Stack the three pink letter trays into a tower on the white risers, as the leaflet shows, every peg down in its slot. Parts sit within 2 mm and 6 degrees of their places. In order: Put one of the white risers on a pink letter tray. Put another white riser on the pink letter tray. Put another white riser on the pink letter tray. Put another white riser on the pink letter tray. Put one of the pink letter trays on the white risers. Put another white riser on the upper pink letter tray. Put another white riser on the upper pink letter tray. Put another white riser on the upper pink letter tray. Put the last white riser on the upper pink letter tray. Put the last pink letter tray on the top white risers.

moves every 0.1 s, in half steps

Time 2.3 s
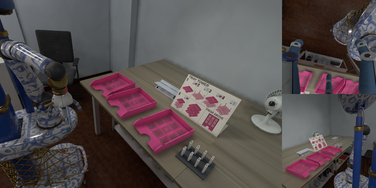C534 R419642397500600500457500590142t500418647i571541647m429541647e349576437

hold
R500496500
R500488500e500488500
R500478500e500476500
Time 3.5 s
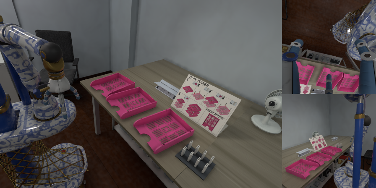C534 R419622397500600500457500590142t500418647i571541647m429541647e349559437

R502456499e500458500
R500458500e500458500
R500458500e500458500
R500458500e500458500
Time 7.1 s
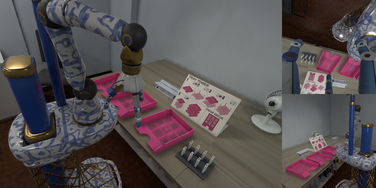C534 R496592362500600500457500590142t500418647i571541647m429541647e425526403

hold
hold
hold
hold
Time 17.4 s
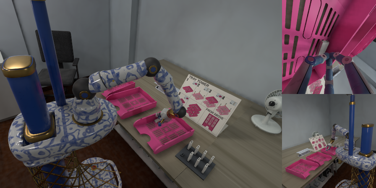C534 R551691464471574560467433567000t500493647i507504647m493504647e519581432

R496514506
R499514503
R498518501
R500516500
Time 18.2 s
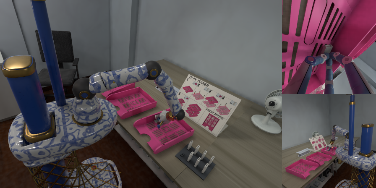C534 R550697465471574560467433566000t500494647i507504647m493505647e520585432

R504500490
R508500483
R511500476
R515500470
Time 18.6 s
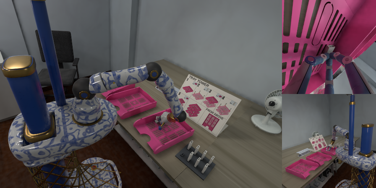C534 R552697462471574560467433567000t500494647i507505647m493505647e521586430

R518500464
R519500462
R518500464e505514487
R515500468
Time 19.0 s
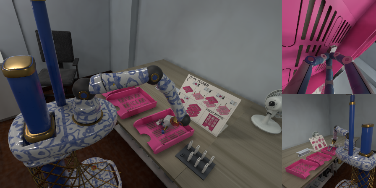C534 R556697453471574560467433566000t500494647i507505647m493505647e522588426

R512500473
R511500480
R508498488t500503498
R502492495m504498497
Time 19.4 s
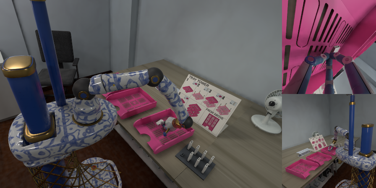C534 R558696450471574560467433566000t500493647i507505647m493505647e523590424

R499482498
R500468500
R500458500
R500458500
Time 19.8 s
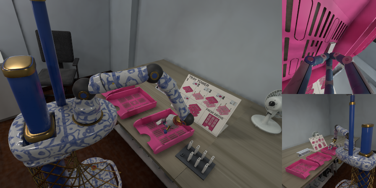C534 R558689449471574560467433567000t500493646i506505647m493505646e522585423

R500464500
R500478500
hold
hold
hold
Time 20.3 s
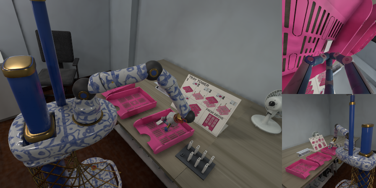C534 R558686449471574560467433567000t500493646i506505647m493505646e521581423

hold
R500474500
R500452500m505497498e486466508
R499452503497502499500
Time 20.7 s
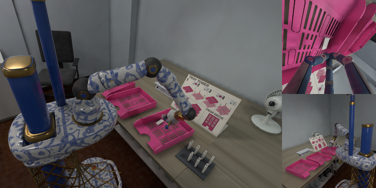C534 R558680449471574560467433567000t500493646i506505647m493505647e519578424

R497466508495504498500
R492482517488512497500
R489494524480518493500
R485498532475522491500
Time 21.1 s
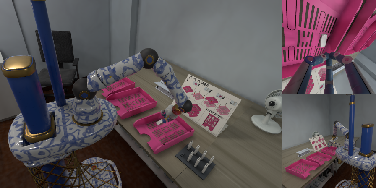C534 R557677452478580556471440575000t500493646i506505647m493504647e514569429

R484500535472524490500
R485500530475522493500
R488504523481518495500
R493520514488510497500
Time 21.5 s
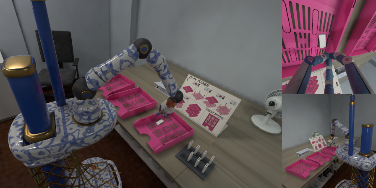C534 R554678459491590543482456588000t500493646i506505647m493504647e506561438

R498538505493504499500
R501544502
R500536500e514524507
R498520501
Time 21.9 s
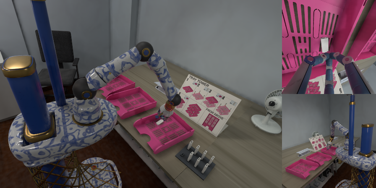C534 R554686459491591541482458589000t500493646i506505647m493504647e509565440

hold
hold
hold
hold
R500512506
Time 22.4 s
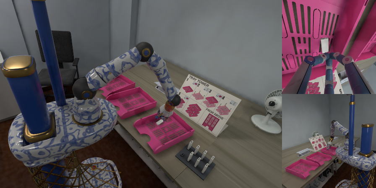C534 R554686459492591541482458589000t500493646i506505647m493504647e509566441

R498524512t500504498
R497528514
R497526512502502499500
R498518510
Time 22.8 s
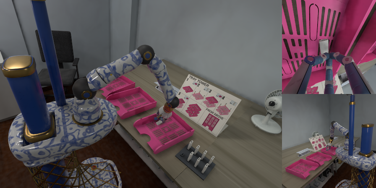C534 R553692462492590542483457589000t500493646i506505647m493504647e511569442

R499514507
R499514503
R500518500
R500516500
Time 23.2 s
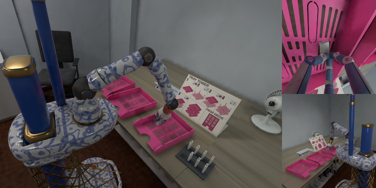C534 R553695463492590542483457589000t500493646i506505647m493504647e512572442

R500514500
R500510500
R499506498
R500504496
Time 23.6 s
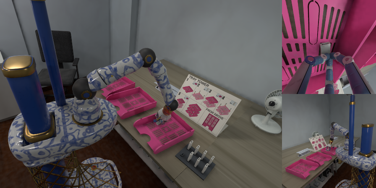C534 R553697462492590542483457589000t500495646i506505647m493505647e513573441

R502504488t500504498i493496496m507496496
R506504478t500507496i489493493m512493493
R506502469t500509495i486491491m514491491
R508502466t500506496i490493493m511493493e505504491
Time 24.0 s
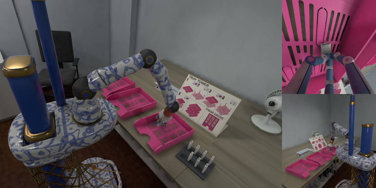C534 R554697459492590542483457589000t500496645i506505647m494506647e514573439

R506502467t500500499i496498498m504497498
R506502474m504498498
R503500481i496498498
R502492488t500502499i494496496m506497496
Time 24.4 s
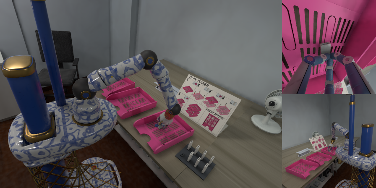C534 R555697453492590542483457589000t500494645i507506647m494506647e515574437

R500482496t500506497i489494493m511494493
R500466500t500502500i496498498m504498498
R500458500t500502499
R500458500
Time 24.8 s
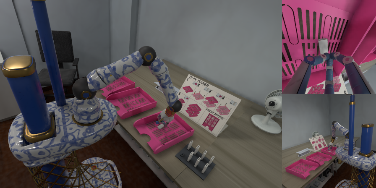C534 R555690453492590542483457589000t500494646i507505647m494505647e512569437

R500464500m504498498
R500478500t500502499
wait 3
Rt500503499
hold
hold
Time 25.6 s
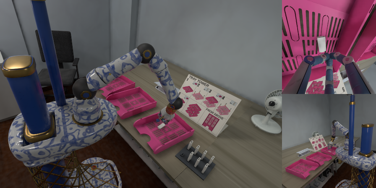C534 R555686453492590542483457589000t500493646i507505647m494505647e510566437

R500464500
R500434500
R498448501e475470508
R500482500498500501500e491492508
